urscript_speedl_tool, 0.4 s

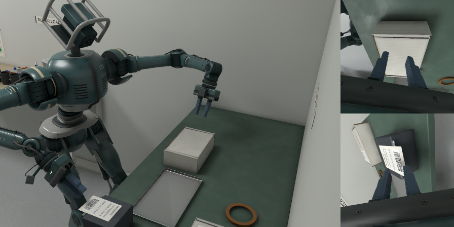R -273 682 814, 74 57 -34, -52 82 25, 24. L 158 629 1312, -23 93 -28, 78 0 -63, 34. Base. Camera 1592, 1 44 90, 100 -3 0

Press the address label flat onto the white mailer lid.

speedl(in_tool([0.007, 0.010, 0.076, 0.00, -0.01, 0.01]), a=5) # right
rq_move(198) # right
speedl(in_tool([0.000, 0.000, 0.000, 0.00, 0.00, 0.00]), a=5) # left
rq_move(175) # left
set_base([0.000, 0.000, 0.000])
